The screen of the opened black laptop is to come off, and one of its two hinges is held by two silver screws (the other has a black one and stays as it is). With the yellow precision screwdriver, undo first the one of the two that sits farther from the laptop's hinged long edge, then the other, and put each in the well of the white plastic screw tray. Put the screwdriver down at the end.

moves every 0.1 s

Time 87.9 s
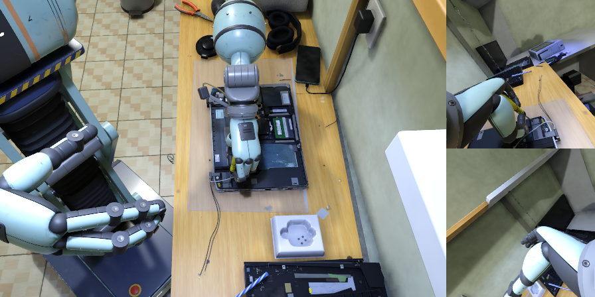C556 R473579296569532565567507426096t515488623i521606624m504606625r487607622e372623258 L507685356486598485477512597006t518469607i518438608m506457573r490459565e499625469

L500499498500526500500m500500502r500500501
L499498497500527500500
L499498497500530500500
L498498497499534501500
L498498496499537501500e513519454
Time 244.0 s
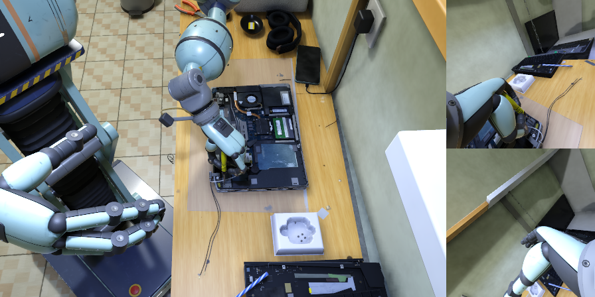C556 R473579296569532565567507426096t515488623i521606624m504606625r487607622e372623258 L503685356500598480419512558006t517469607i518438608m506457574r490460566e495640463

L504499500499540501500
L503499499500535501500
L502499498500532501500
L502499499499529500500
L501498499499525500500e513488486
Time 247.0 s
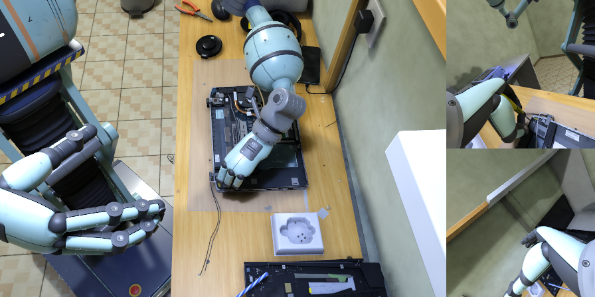C556 R473579296569532565567507426096t515488623i521606624m504606625r487607622e372623258 L504686353478598501559512580002t517468607i519445609m506457574r490460566e508626448

Lt501496498i501502498m500500499
L499501501t501493497i501504497m500500497r500500497
Lt501493497i501505497
Lm500500497r500500497
Lm500500497r500500497
Lm500500497
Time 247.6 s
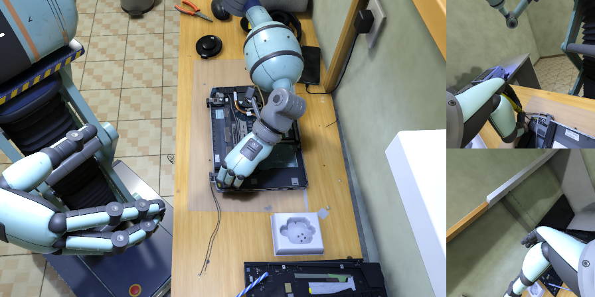C556 R473579296569532565567507426096t515488623i521606624m504606625r487607622e372623258 L504686353479598501559512580000t518466606i519445608m506457570r490459561e508626448

L498501501m500500497r500500497
hold
Lm500500497r500499497
L497501501500500497500
L493500501500500491500
L490500501500500487500m500500497r500499498
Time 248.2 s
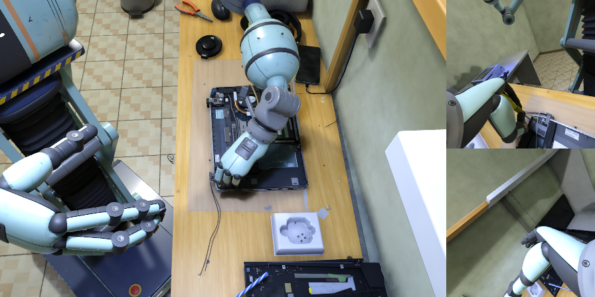C556 R473579296569532565567507426096t515488623i521606624m504606625r487607622e372623258 L503686353487599501560507580000t518466606i519445608m506456566r490458557e508625449

L489501501499499486500
L491501501500492488500
L495502501501476494500m500499499r500499499
L499502501500464499500
L500502502500461500500
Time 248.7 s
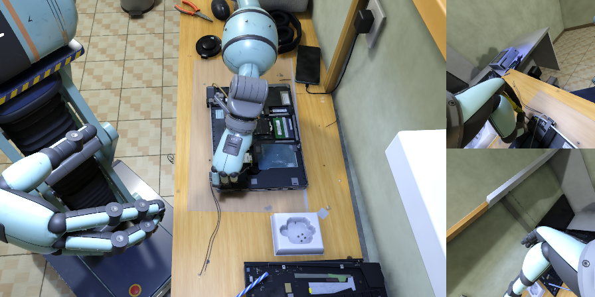C556 R473579296569532565567507426096t515488623i521606624m504606625r487607622e372623258 L502685352501600501525499597001t517466606i519445608m506456563r490457555e507622456

L501502502500460500500
L500501502499460500500
L500501502499459500500
L500502502500459499500
L500502502500460499500
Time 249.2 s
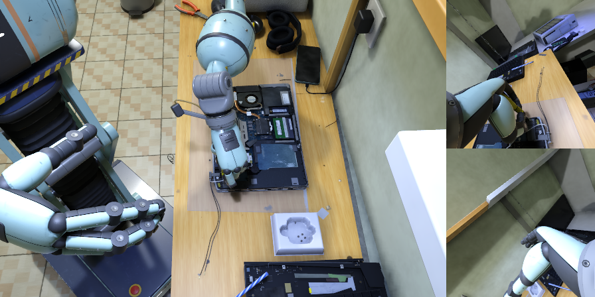C556 R473579296569532565567507426096t515488623i521606624m504606625r487607622e372623258 L502685353500600501452499588001t517466606i519445608m506455563r490457555e504627459

L501502502500460500500
L501501502500459500500
L500501503500459499500
L500501503500460499500
L499501502500460499500
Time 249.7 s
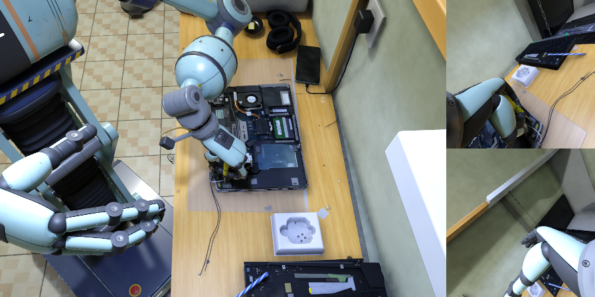C556 R473579296569532565567507426096t515488623i521606624m504606625r487607622e372623258 L503685354499600500405499531001t517466606i519445608m506455563r490457555e501643445

L498502504497470498500
L496502507492486495500
L495502509489496494500
L495502510488499493500t501495497
L496502507491500495500t500498499i500503499
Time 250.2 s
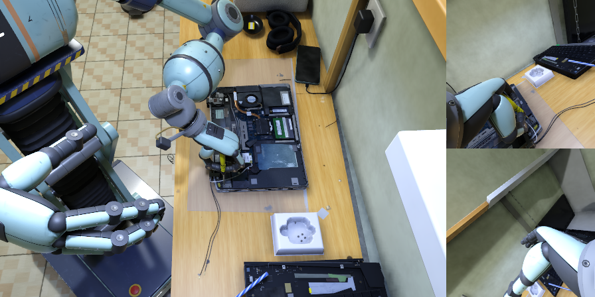C556 R473579296569532565567507426096t515488623i521606624m504606625r487607622e372623258 L501686357508598484401510511001t518466606i519445608m506455563r490457555e496648447

L498501503t499500500i499500500
L499501502499500499500t500501500i500499500
Lt500501500
Lt500502500i500499500
Lt500502500i500498500
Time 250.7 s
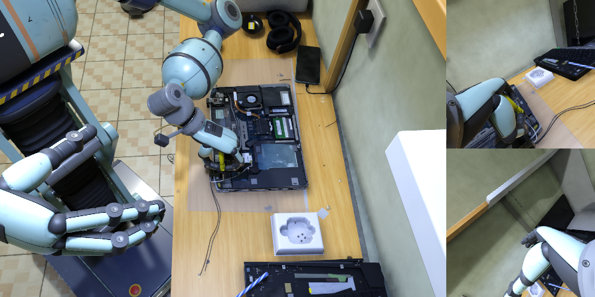C556 R473579296569532565567507426096t515488623i521606624m504606625r487607622e372623258 L501686357510598481401512511003t517468606i519443608m506455563r490457555e495648449

Lt500504500i500497500
L499500500
L499498500t500501500
Lt500498500
L499498501
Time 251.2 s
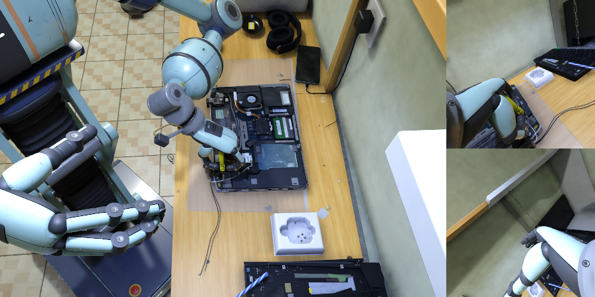C556 R473579296569532565567507426096t515488623i521606624m504606625r487607622e372623258 L501685357509598482401512511006t517470606i519440608m506455563r490457555e495648449

hold
Lm500500501r500500501
Li499498500m500501504r500502504
Lm500501507r500501505
Lm500501507r500501505
L500498500500499499500i500499500m500500506r500501506
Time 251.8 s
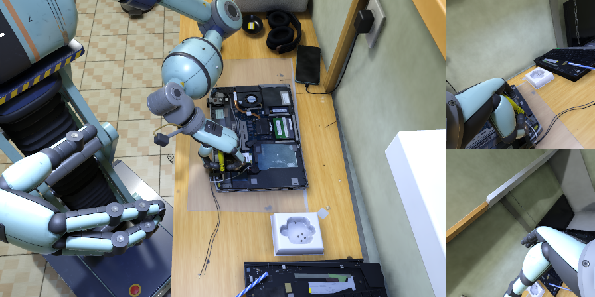C556 R473579296569532565567507426096t515488623i521606624m504606625r487607622e372623258 L501685357510598481401512511006t517469606i518438608m506457569r490458560e495648449

L501498500500510499500m500500504r500501505
L503500500500528500500r500501504
L504500501500538501500m500500502
L504499502500541501500e503466533
L503499500500541500500e501473525
